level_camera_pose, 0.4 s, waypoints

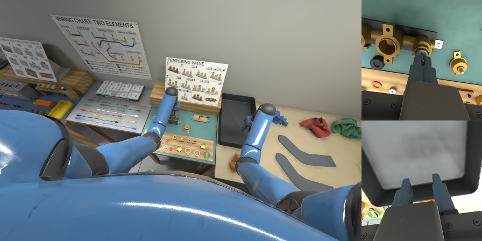R 448 741 357, 0 100 0, 98 0 -19, 36. L -55 769 503, 0 100 0, 98 0 -19, 4. Base. Head 11 60. Camera 882, 0 87 50, 100 0 0
R612685339500600500598500481036 L486692376500600500598500481004 B500500500 E500500

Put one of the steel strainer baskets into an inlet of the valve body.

L486699376500600500598500481000
